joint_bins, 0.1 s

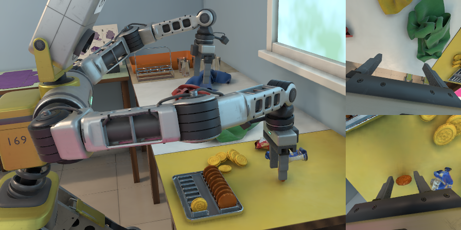R joints 98 23 -104 61 -78 84 -138, 573 -164 34, 0 -1 -100, 9 100 -1, 54. L joints 115 44 -102 70 109 -109 29, 490 309 180, -14 0 -99, 4 -100 0, 110. Torso joints 238. Base. Camera 194 -941 514, 13 93 -35, 98 -17 -7

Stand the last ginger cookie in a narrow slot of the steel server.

128 128 128 128 128 128 128 126 128 128 128 128 128 128 128 255 128 128 128 128
